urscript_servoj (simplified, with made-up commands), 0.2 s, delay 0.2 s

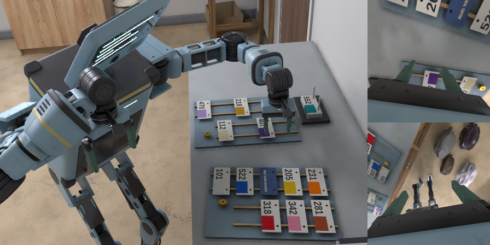R joints 141 37 -70 106 -60 115 -101, 398 -167 363, 0 0 -100, 0 -100 0, 110. L joints 105 77 -76 105 87 -92 -21, 455 459 94, 1 0 -100, -74 -68 -1, 66. Torso joints 395. Base. Camera 1186 -592 1088, -61 52 -59, 69 71 -9
right: servoj([2.4554, 0.6434, -1.2221, 1.8521, -1.0517, 2.0123, -1.7551])
right: rq_move(0)
left: servoj([1.8254, 1.3500, -1.3183, 1.8249, 1.5248, -1.6076, -0.3594])
left: rq_move(102)
set_torso([0.395])
set_base([0.000, 0.000, 0.0000])

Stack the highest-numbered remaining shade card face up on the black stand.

right: servoj([2.4540, 0.6441, -1.2224, 1.8531, -1.0524, 2.0111, -1.7553])
left: servoj([1.7875, 1.1529, -1.3045, 1.9302, 1.4759, -1.6236, -0.0872])
